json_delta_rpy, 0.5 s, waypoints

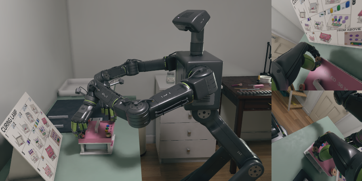R 457 32 104, 0 1 -100, -32 95 1, 15, tips 10 32 123, 24 61 125, 7 63 124, -10 42 56, -22 41 51. L 587 190 105, 0 0 -100, -58 -82 0, 15, tips 16 -31 124, 23 -61 125, 6 -62 125, -10 -42 56, -22 -42 51. Base. Camera 358 1273 661, -2 -95 -31, -100 3 -2

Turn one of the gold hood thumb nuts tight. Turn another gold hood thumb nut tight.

{"right": {"position": {"x": -0.1, "y": -1.0, "z": 1.2}, "rotation": {"roll": 0.0, "pitch": 0.1, "yaw": -11.4}, "grip": 0.00, "thumb": {"thumb_x": 15.3, "thumb_y": 25.1, "thumb_z": -10.0}, "index": {"index_x": -3.1, "index_y": -14.1, "index_z": -5.0}, "middle": {"middle_x": -1.3, "middle_y": -11.2, "middle_z": -4.9}, "ring": {"ring_x": -0.1, "ring_y": 0.2, "ring_z": -0.3}, "little": {"little_x": 0.4, "little_y": 0.0, "little_z": 0.0}}, "left": {"position": {"x": -0.4, "y": 0.3, "z": 0.4}, "grip": 0.00, "thumb": {"thumb_x": 1.1, "thumb_y": -24.3, "thumb_z": -9.9}, "index": {"index_x": -1.7, "index_y": 12.1, "index_z": -4.0}, "middle": {"middle_x": -0.4, "middle_y": 12.9, "middle_z": -5.9}, "ring": {"ring_x": -0.1, "ring_y": -0.3, "ring_z": -0.3}, "little": {"little_x": 0.4, "little_y": 0.0, "little_z": -0.1}}}
